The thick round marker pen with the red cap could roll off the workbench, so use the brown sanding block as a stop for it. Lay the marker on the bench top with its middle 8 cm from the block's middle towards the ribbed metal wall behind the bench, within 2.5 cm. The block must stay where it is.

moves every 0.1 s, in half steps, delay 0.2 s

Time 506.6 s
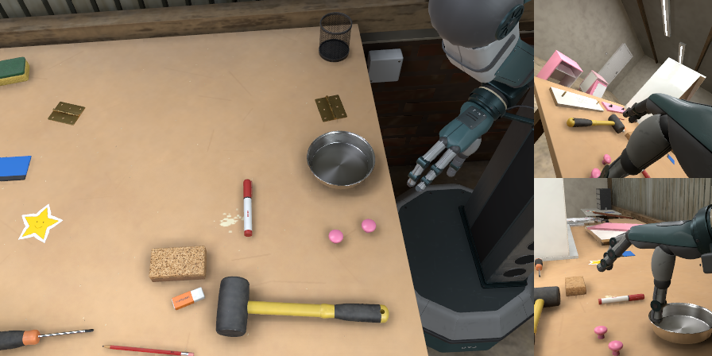C555 R570685376466588467429453448096t515488623i521606624m504606625e558589372

hold
Rm500498500
Ri498500500m500481499
Ri496500500m500456485
Ri495500500m501444462
Rm502457456
Ri498500500m502481468
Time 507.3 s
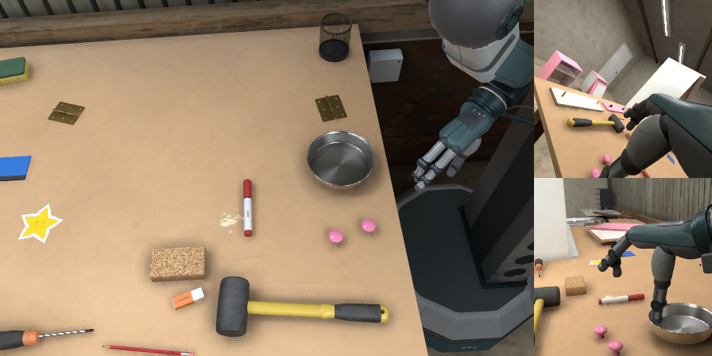C555 R570685376466588467429453448081t515488623i518606624m504563611e558589372

hold
Rm501499493
Rm500500495
R500498500
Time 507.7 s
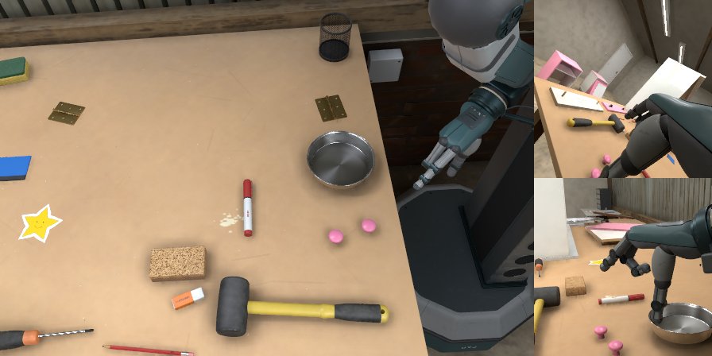C555 R570685376466588467429453448071t515488623i516605624m506543577e558589372

Re498500498
R498500500e496500498
Re496502498
R498500498e496500498
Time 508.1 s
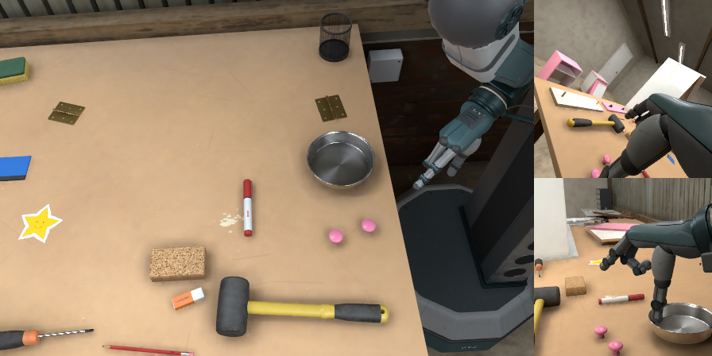C555 R570685376466588467429453448072t515488623i516605624m506544575e558589372

hold
hold
hold
hold
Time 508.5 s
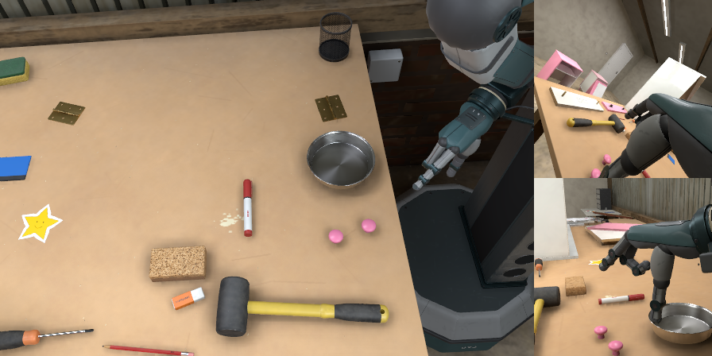C555 R570685376466588467429453448072t515488623i516605624m506544575e558589371

R486502505498508496500t500507501i499494501
R469506510495516492500t500512501i499489501
R451508512491522489500t500514501i500487501
R439510515489528487500t500513500i500487500
R430510519487530487500t500512500i500487500
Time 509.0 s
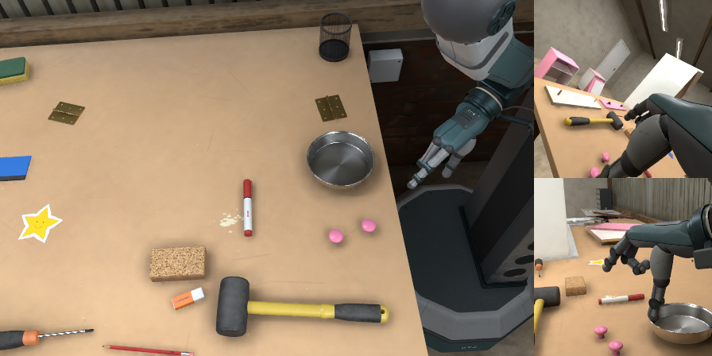C555 R566686377467589468423455454059t515496624i515597625m506544575e554587376

R424512520485532487500t500504500i500498500
R422514522485532487500t500510500i500491500m500500499
R418514524483532487500t500505500i500495500m500500499
R416516523483532487500i500495500m500499500
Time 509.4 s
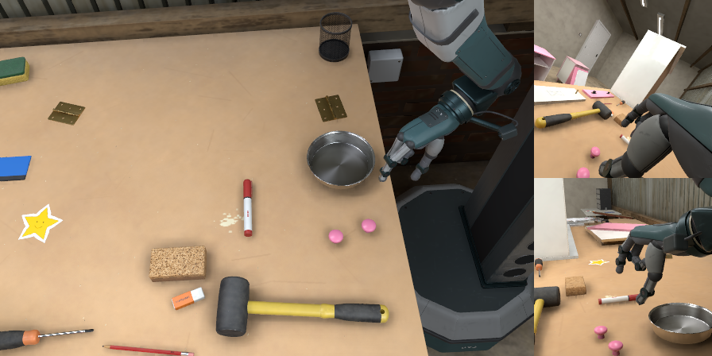C555 R551689381468588465412459477042t515508624i515586625m506544575e546581386

R416518523483530487500t500503500i500496500m500499500
R414520525481530486500t500513498i501486498m500500498
R412520527481530486500t500503500i500496500m500501500
R410522527479530488500t500498500i500504500
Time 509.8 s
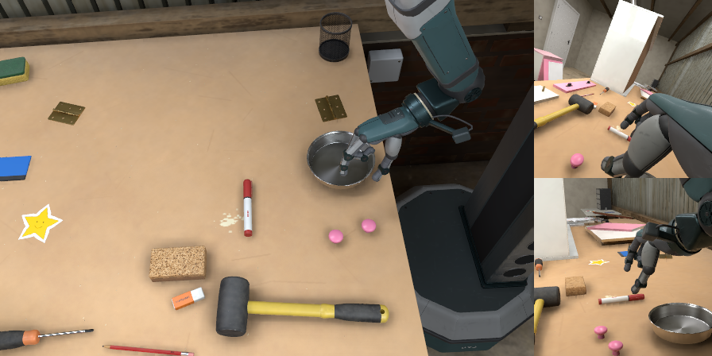C555 R534692385469587461406467502031t515514624i515578625m506543574e542576397

R408524527479528488500
R405526529479528488500m500500501
R403528531479528488500
R401532530479528488500
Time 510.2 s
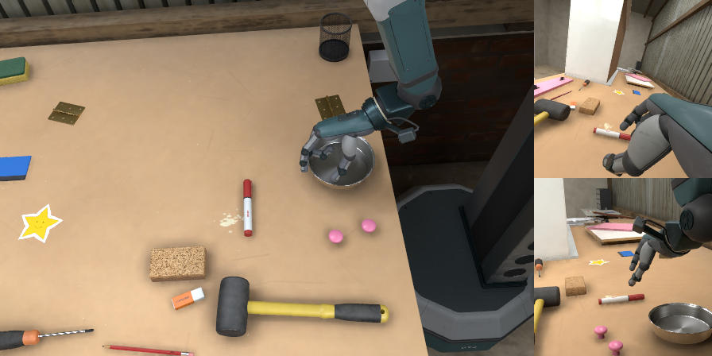C555 R515697389468583454406478527031t515515624i515579625m506544574e539576405

R403534531477528490500
R411532529479524490500
R422530526483522493500
R440524521486516495500
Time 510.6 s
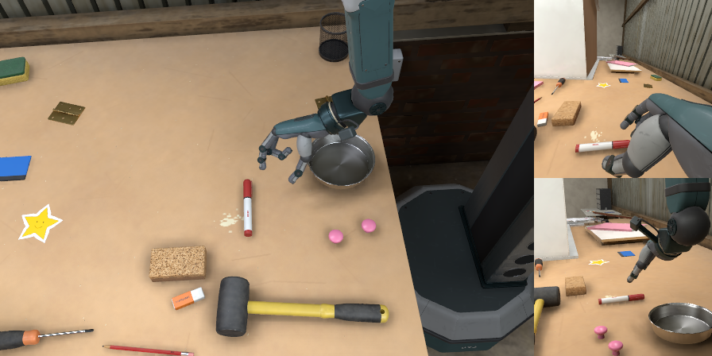C555 R494704395464577447413492548032t515514624i515579625m506544574e538580412

R457518517490512495500
R477510510
hold
R500500504
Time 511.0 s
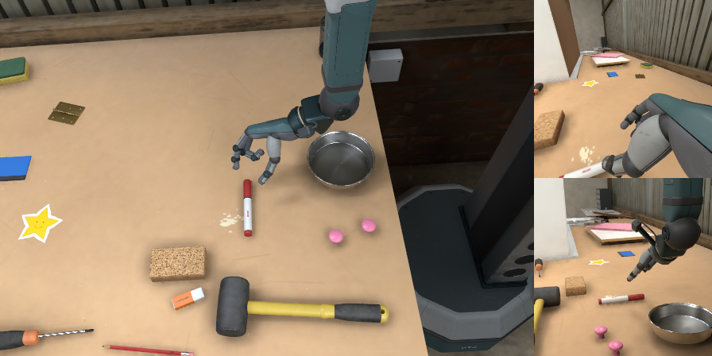C555 R482709398461574444418500557032t515514624i515580625m506544574e538585414

hold
hold
hold
R499492508500502502500
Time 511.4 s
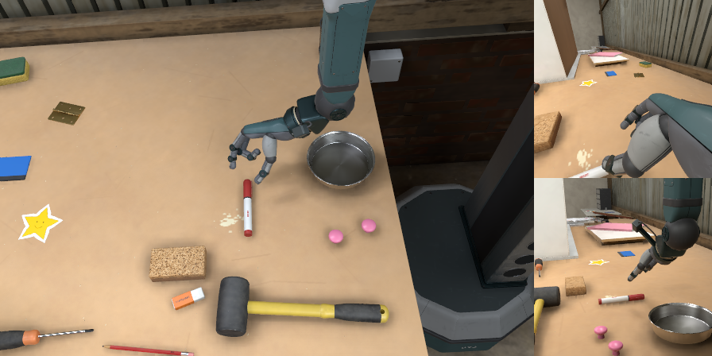C555 R482709398461574445418500557032t515514624i515579625m506544574e538585414

R501486516498504502500
R499494518
R499508514500502500500
R500510506500502500500
hold
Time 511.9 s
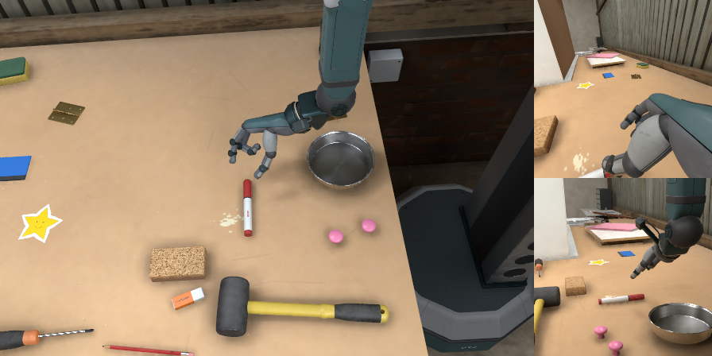C555 R482708401459573445420500559032t515514624i515579625m506544574e538584416

hold
R501516490500498500500t500506500i500495500
R500534478500496500500
R499544468500494500500
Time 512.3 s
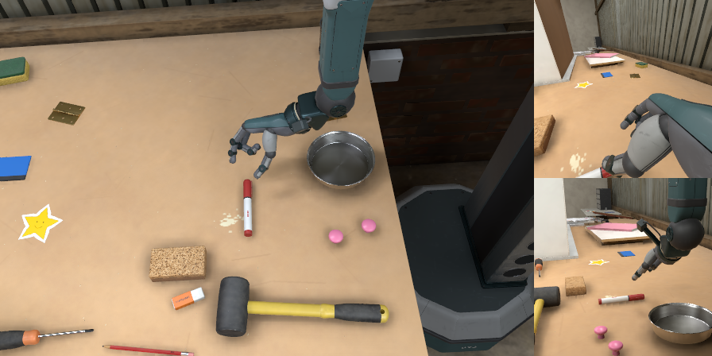C555 R482709401459573445420500560032t515514624i515579625m506544574e538586416

R501546464500492500500t500503500i500498500
R503544466502492500500t501510499i501490499m500500498
R502538470500494500500t500502500i500497500m500500499
R500530474500494500500t501510498i501490498m500500498
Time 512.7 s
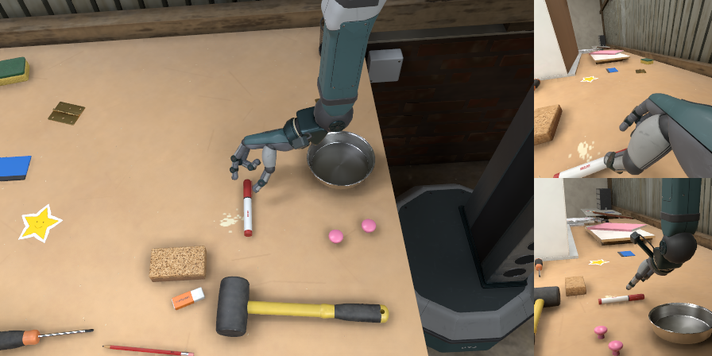C555 R482718395462573443417500556024t515520624i515574625m506544574e541596412

R500524478t499495501i499504501m500500501
R499516482500496500500
R501512488
R500504494t500497500
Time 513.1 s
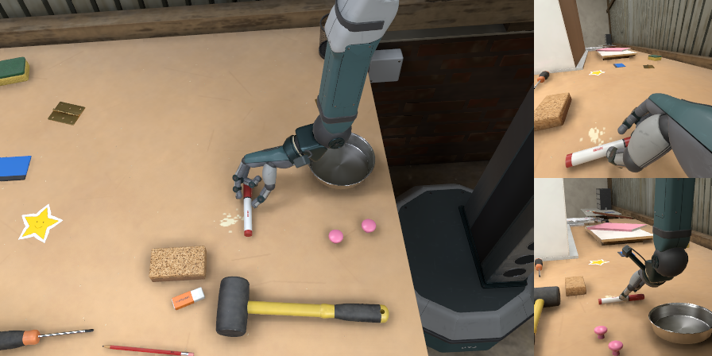C555 R482724389464573442415500552016t516525624i516569625m506544573e543602410

hold
hold
R500500500
Rt500506500i500494500
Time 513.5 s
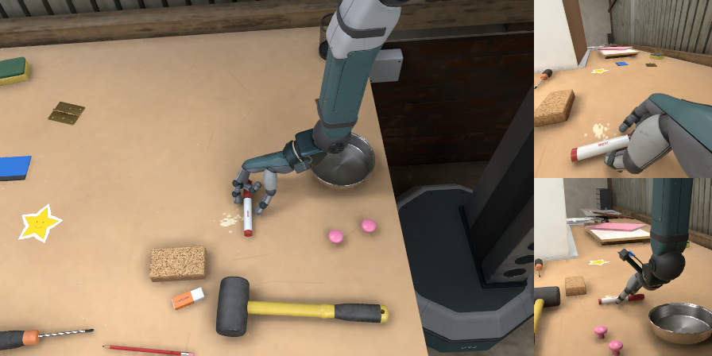C555 R482725388465573442414500552023t515520624i515573626m506544574e543602409

R500504498
Ri500494500
R500504498t500504500i500493500
Rt500504500i500494500
Rt500504500i500493500
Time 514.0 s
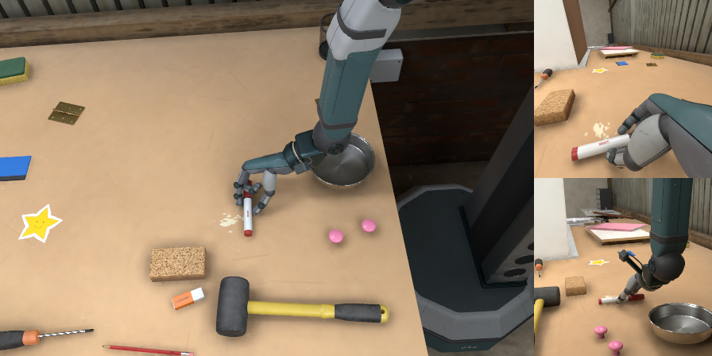C555 R482726388465573442414500552014t515526624i515566626m506544574e544603409

Rt500504500i501493500
Rt500504500i501493500
Rt500501500i501497499
Rt500505498i501494497m500500499
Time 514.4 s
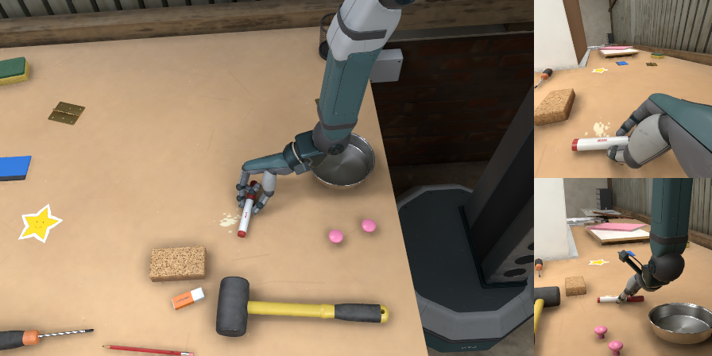C555 R482726388465573442414500552007t515529625i516560627m506544574e544603409

Rt500510497i501491496m500500497
Rt501512497i501490497
Rt501511497m500500497
Rm500500497
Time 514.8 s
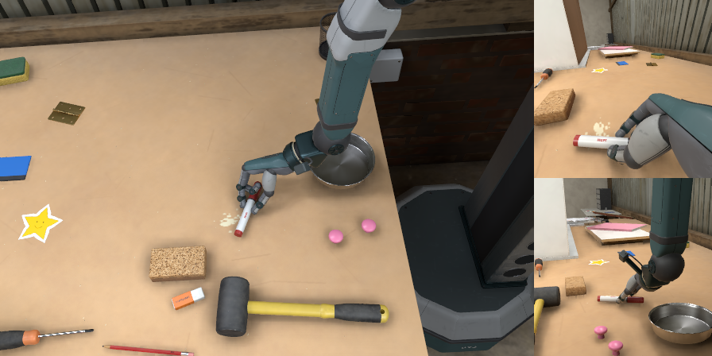C555 R482726388465573442414500552005t515530624i516558625m506544572e544603409

Rm500500497
R500498500m500500497
R498486500
R494472500498502498500m500500497
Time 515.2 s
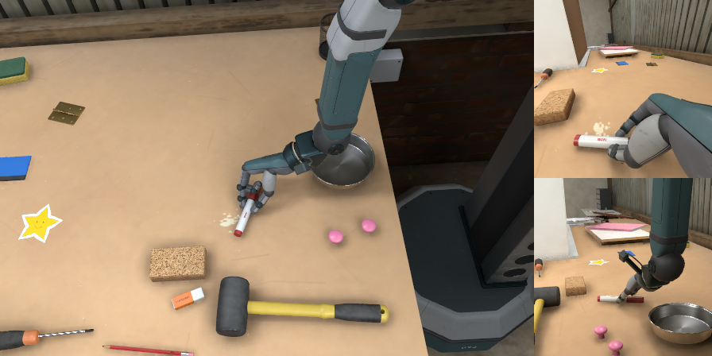C555 R482726388465573442414500552005t515531624i516558626m506544568e544603409

R486462499494506494500
R478460496489510491500
R472466496487510489500m500500497
R474476494489510491500
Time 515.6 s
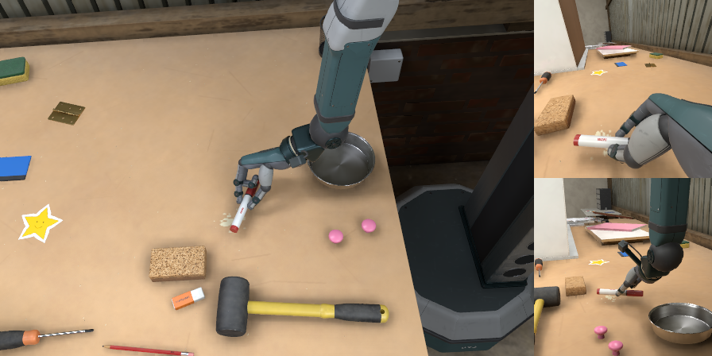C555 R479719387465572440417506555005t515531624i516558626m506544566e541596409

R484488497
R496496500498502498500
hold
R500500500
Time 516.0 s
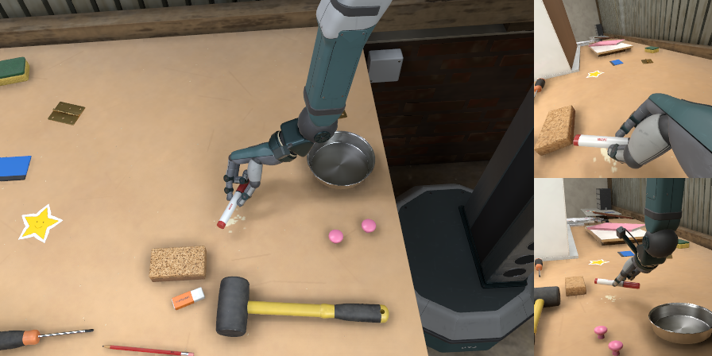C555 R476716387466570438419512558005t515531624i516558626m507544563e541592409

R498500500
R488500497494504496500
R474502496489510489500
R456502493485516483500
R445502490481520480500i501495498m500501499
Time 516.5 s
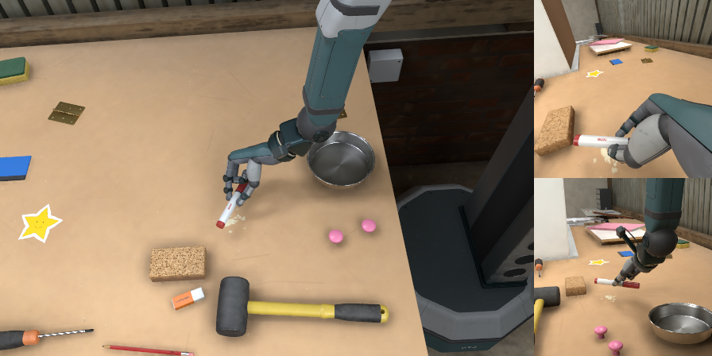C555 R474716386466569437421515560001t516534623i516555625m507544563e541593409

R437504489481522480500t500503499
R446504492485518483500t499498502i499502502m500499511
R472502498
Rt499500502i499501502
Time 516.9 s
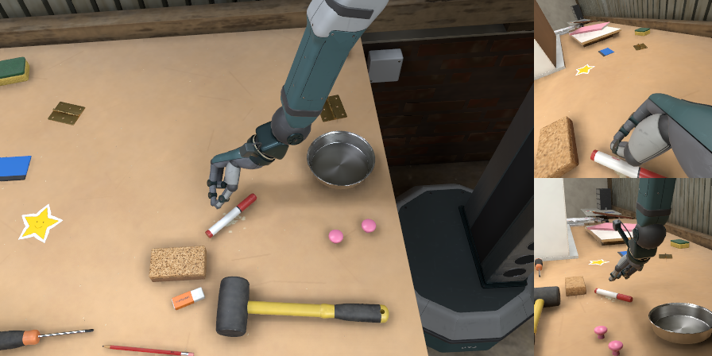C555 R463716384466566433433533567000t516538622i517550623m507545563e542597409

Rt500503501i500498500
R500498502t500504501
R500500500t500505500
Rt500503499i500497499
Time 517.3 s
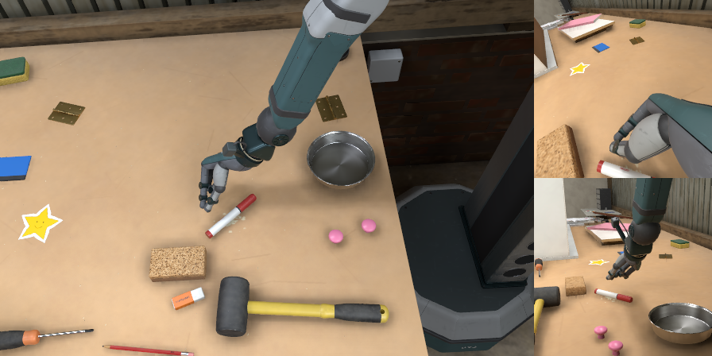C555 R461717383466566433436536568000t515538625i517552626m507543574e542597409

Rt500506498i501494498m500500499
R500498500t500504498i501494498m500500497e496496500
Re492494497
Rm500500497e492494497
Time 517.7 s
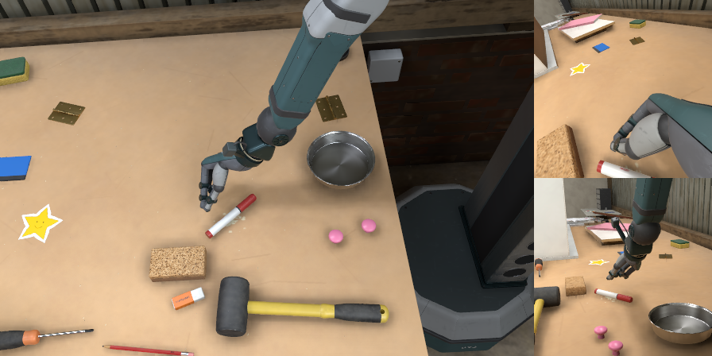C555 R461717383466565433436536568000t515540624i517551625m507544572e542597409

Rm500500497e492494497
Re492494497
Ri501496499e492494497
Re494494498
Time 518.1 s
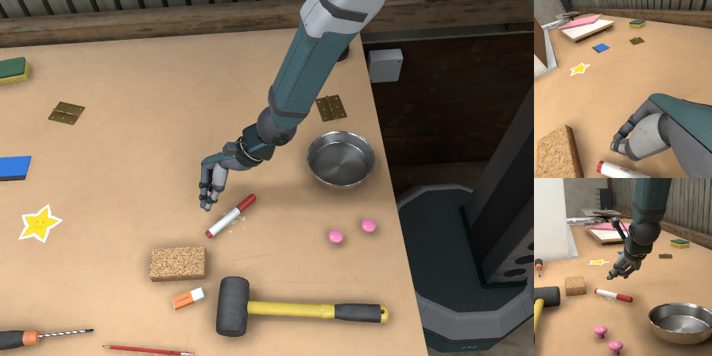C555 R461717384466565433436536568000t515539624i517551625m507544569e540596408

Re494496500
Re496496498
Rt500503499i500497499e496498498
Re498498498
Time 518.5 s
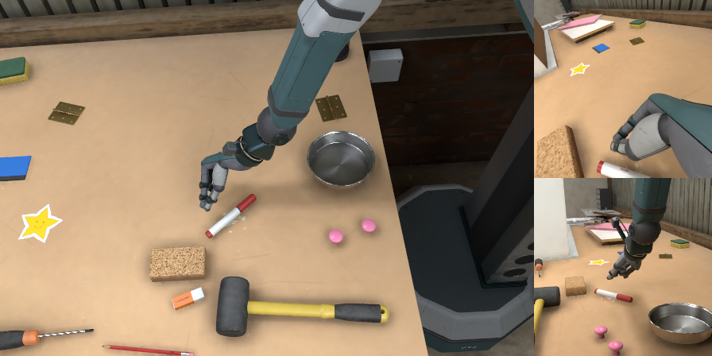C555 R461717384466566433436536568000t515539624i517551625m507544569e539595408

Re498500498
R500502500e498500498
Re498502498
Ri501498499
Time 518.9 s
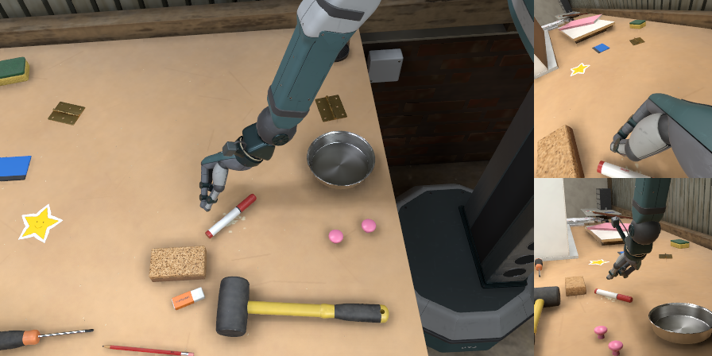C555 R461716383466565433436536568000t515539624i517550625m507544569e539595408

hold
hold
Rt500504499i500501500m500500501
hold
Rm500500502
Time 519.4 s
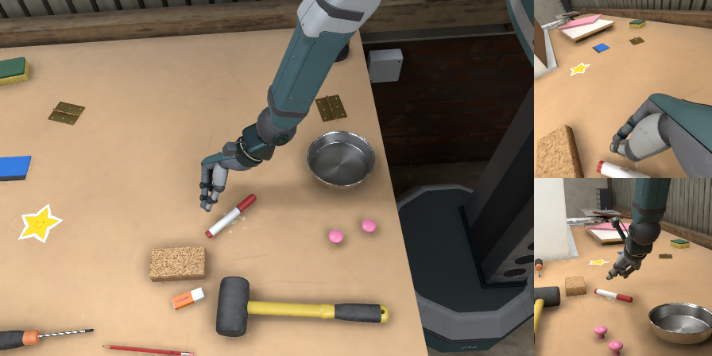C555 R461717383466566433436536568000t515538624i518549625m507543571e539595408

Rt501504498
hold
Rm500500501
Rt500505499i500500499m499500500
Ri500501500m500500499
Rt500501499i500505501m500500501
Rt500495499i499512501m500500503
Rt500492499i498515501m500500504
Rt500493500
Rt500496501i499506500
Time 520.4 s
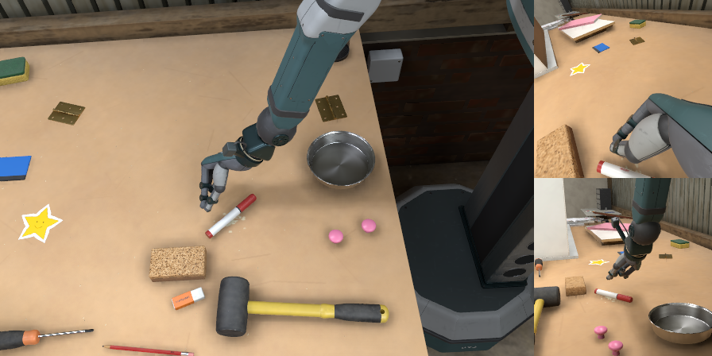C555 R461717383466566433436536568000t515536624i517554626m506543573e539595408

R504500500t500492501i499509500
R510502501504494504500t500490501i499511500
R520506504509490509500t500491500i499510500
R528510504513486513500
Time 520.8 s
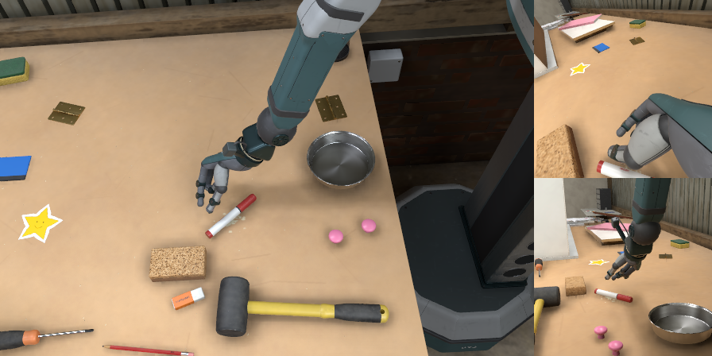C555 R461717383466566433435536567012t515527624i516566626m506544574e539595408

R532510504515484517500t500498500
R534512503515482517500
R530512500515484515500
R526512500513486515500
